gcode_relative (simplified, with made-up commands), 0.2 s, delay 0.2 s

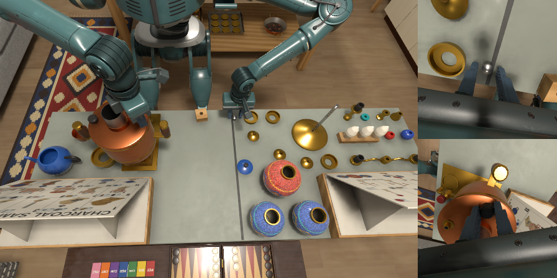R 468 -32 264, 0 0 -100, 84 54 0, 24. L 315 265 26, 1 1 -100, 0 -100 -1, 31. Base. Camera 777 129 770, -43 4 -90, 3 100 2

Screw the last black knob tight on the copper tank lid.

T1 G91 G1 X0.9 Y-3.3 Z34.2 A0.6 B0.9 C-0.1 S38.8
T2 G91 G1 X-0.3 Y0.6 Z-2.1 A0.0 B0.0 C0.0 S0.5
